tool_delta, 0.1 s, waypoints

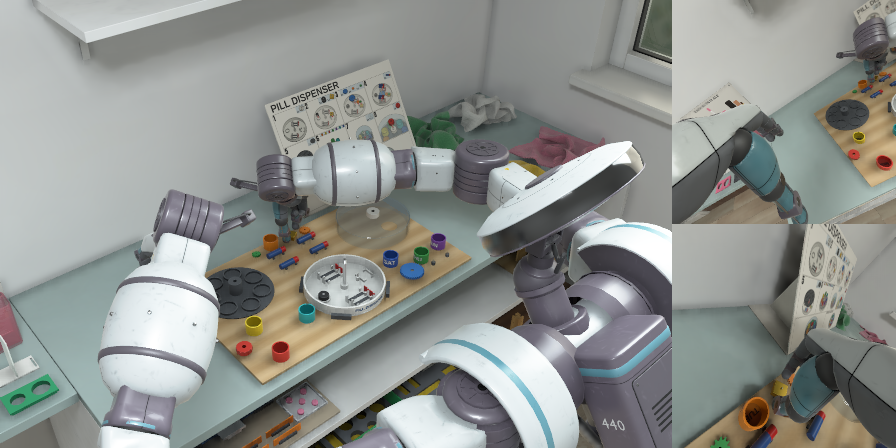R -110 1113 1489, -1 100 0, 36 1 93, 19, tips 21 30 153, 22 86 155, 9 54 93. L -268 859 968, 0 100 0, 65 0 -76, 119, tips 22 14 152, 30 -130 154, 6 -130 154. Base. Camera 1147, 0 59 80, 100 0 0

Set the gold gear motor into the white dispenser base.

R500500504500500500494t500505500i501494500m500500500 L500499500 B501500500
